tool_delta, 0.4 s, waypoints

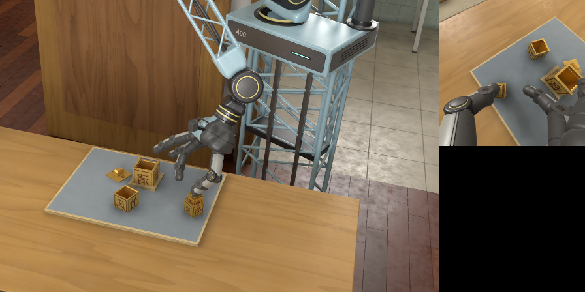R -12 915 1210, -44 84 -33, -59 0 81, 46, tips 0 -36 175, 30 124 157, 0 33 178, -30 125 157. Camera 1005, 4 55 83, 100 -7 0

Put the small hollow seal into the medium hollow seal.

R485500522499499499499t500501501i500500500m500500500r500500500
